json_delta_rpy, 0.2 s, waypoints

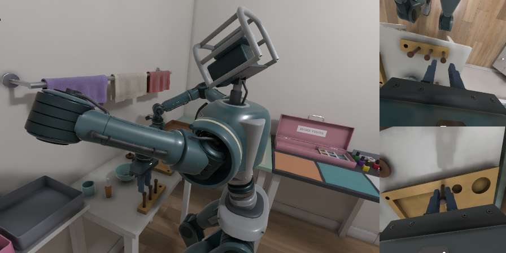R 487 -279 63, 0 0 -100, 1 -100 0, 15. L 276 153 115, 1 -1 -100, 0 100 -1, 30. Base. Camera -52 633 586, 32 -88 -36, -92 -38 10

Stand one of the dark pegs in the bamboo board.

{"right": {"position": {"x": 0.0, "y": 0.0, "z": -4.0}, "grip": 0.09}, "base": {"forward": -0.1, "left": 0.0, "turn_left": 0.0}}
